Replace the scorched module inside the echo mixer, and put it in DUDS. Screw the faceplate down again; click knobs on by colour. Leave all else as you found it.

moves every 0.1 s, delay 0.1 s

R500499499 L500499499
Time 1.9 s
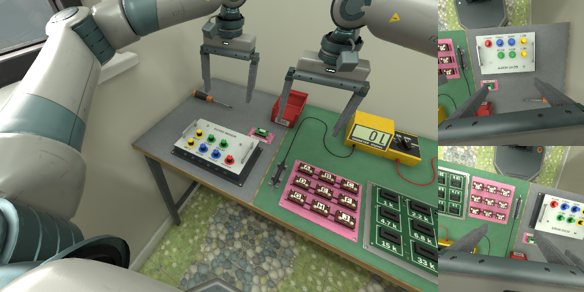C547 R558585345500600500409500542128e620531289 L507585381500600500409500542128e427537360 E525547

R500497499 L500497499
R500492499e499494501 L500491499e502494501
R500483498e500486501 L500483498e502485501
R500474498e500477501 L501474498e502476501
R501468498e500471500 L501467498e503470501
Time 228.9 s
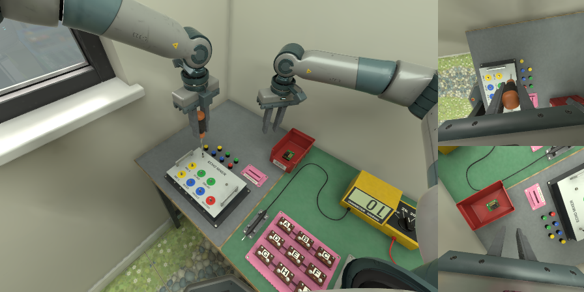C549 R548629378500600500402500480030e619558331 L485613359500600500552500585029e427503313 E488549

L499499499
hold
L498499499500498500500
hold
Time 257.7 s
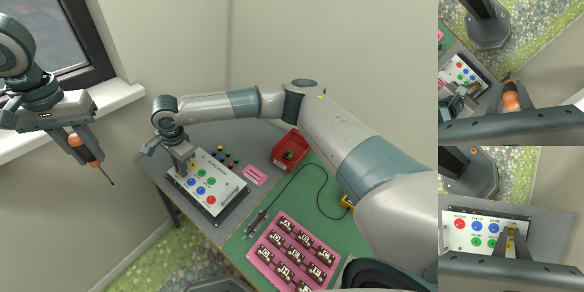C549 R468644342500600501427499569018e552574349 L423595319500600501403500476029e353523272 E488549

R501508500
R501504500
R501500500
R501497499
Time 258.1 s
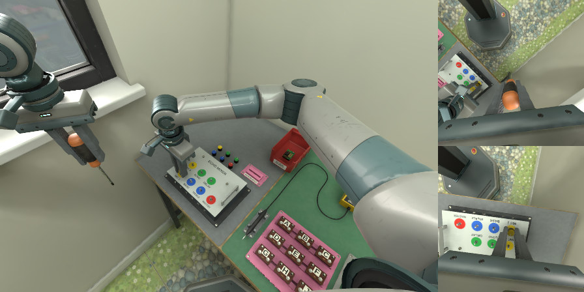C549 R468644341500600500427500569018e553574349 L423596319500600501403500476029e353523272 E488549

hold
hold
hold
R501498499500500500516
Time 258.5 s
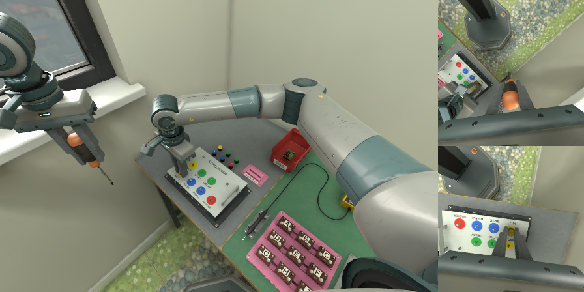C549 R468644341500600500427500569018e553574348 L424595318500600501403500476029e353523271 E488549

R501499500
hold
R501499499
R501494499
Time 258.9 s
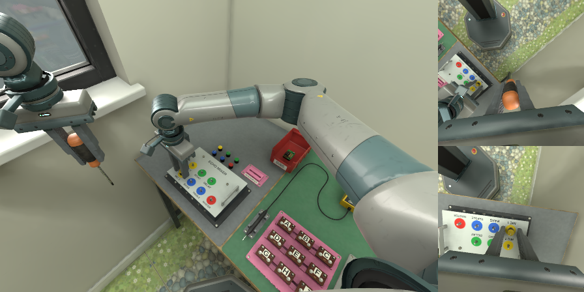C549 R468644341500600500427500569034e553574349 L424595318500600501403500476029e353523271 E488549

R502486500
R507481506
R515479514
R526485527
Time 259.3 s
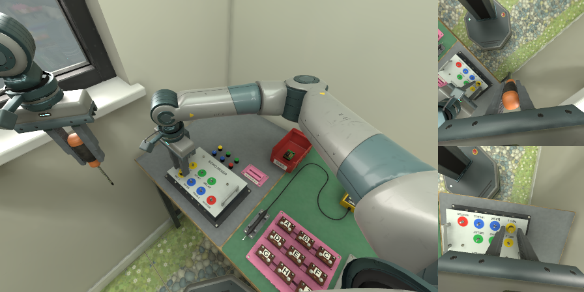C549 R470639343500600500427500569034e555571349 L424595318500600501403500476029e353523271 E488549

R536491537
R543497545
R546498548
R545501547
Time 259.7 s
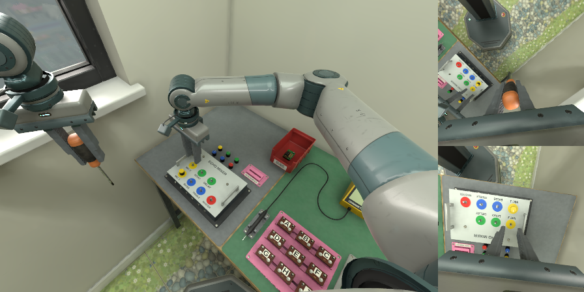C549 R482637356500600500427500569034e567568349 L424595318500600501403500476029e353523271 E488549

R543505545
R536516537
R527527527
R516530516
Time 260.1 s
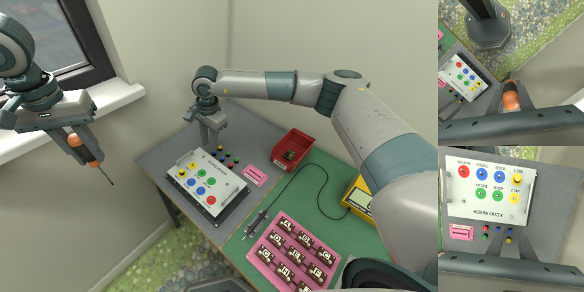C549 R493642369500600499427500569034e576569348 L423595318500600501403500476029e353523271 E488549

R508527507
R504517502
hold
hold
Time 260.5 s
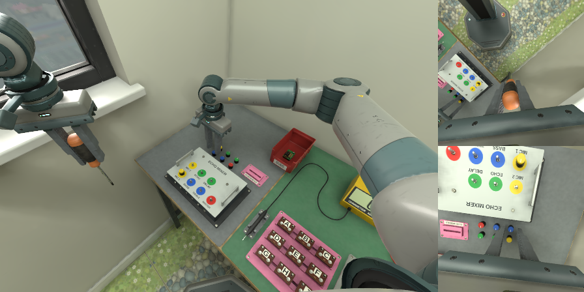C549 R495649371500600500427500569034e577573347 L424595318500600501403500476029e353523271 E488549

hold
hold
R500506499
R500512499
R500517499
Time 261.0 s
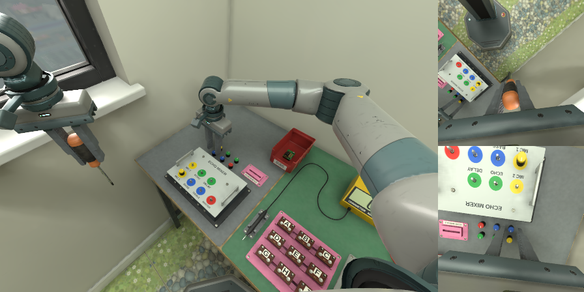C549 R495650371500600500427500569034e577574347 L424595318500600501403500476029e353523271 E488549

R500517500
R500513499500499500500
hold
hold
